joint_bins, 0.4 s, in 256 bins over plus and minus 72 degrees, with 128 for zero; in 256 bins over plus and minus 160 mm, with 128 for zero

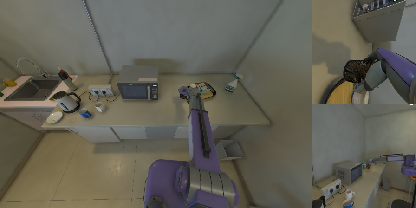R joints 9 78 139 39 -38 -104, 801 -49 110, 53 -30 -79, 49 87 0, 69, tips 15 3 123, 21 88 123, 4 87 123, -13 85 120, -28 82 106. Torso joints 697. Base. Camera 32 177 879, 62 5 -78, 8 -100 0

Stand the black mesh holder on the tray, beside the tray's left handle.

131 128 167 106 140 160 149 128 128 128 128 128 128 128 128 128 128 128 128 128 128 128 128 128 128 128
